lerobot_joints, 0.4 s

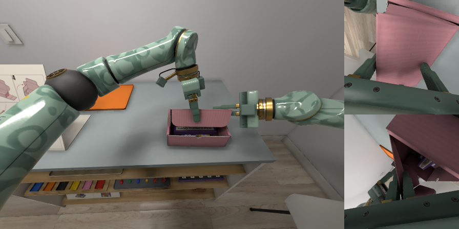R joints -57 115 60 118 -34 21 -125, 537 -140 121, 35 85 -40, -68 -7 -73, 7. L joints 106 5 -77 70 -112 115 -56, 525 -56 124, -24 -26 -93, 96 5 -26, 87. Torso joints 192. Base. Head 3 44. Camera 216 5 407, 71 4 -70, 6 -100 0
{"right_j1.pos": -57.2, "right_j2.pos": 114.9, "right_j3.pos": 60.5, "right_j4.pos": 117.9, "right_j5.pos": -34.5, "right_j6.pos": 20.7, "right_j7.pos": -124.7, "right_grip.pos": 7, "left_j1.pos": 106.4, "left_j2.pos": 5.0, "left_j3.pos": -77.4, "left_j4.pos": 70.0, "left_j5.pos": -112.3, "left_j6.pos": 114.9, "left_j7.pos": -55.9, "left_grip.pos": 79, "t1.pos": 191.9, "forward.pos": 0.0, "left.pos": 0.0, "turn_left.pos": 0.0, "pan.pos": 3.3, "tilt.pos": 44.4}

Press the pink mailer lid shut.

{"right_j1.pos": -52.7, "right_j2.pos": 111.5, "right_j3.pos": 54.7, "right_j4.pos": 118.4, "right_j5.pos": -28.9, "right_j6.pos": 23.8, "right_j7.pos": -133.2, "right_grip.pos": 31, "left_j1.pos": 106.3, "left_j2.pos": 5.0, "left_j3.pos": -77.5, "left_j4.pos": 69.7, "left_j5.pos": -112.3, "left_j6.pos": 114.9, "left_j7.pos": -56.2, "left_grip.pos": 77, "t1.pos": 190.1, "forward.pos": 0.0, "left.pos": 0.0, "turn_left.pos": 0.0, "pan.pos": 3.3, "tilt.pos": 44.4}
